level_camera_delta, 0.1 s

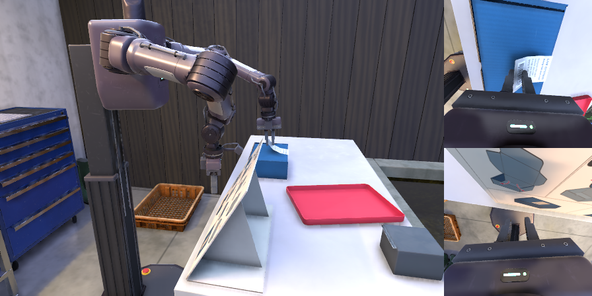R -35 452 923, 0 100 3, 1 3 -100, 28. L 226 414 1324, 9 100 -2, 97 -10 -21, 16. Base. Camera 1342, -1 31 95, 100 2 0

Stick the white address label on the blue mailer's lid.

R500500500500500500501 L498500501496500484500 B500500500
